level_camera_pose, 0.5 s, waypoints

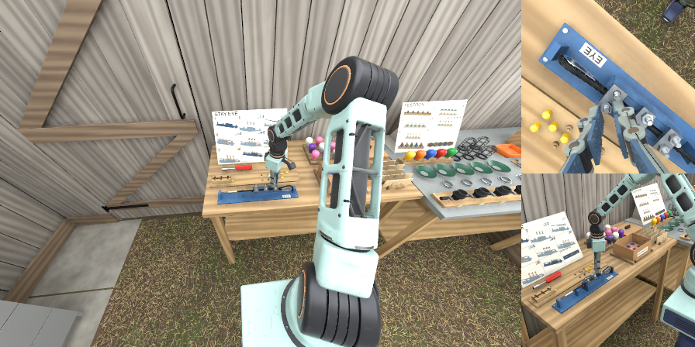R 67 645 552, 0 100 1, -50 1 -87, 15. Base. Camera 725, 0 73 69, 100 0 0
R517661388500600501450501413015 B500500500

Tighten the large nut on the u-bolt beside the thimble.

R518661389500600501400500499009
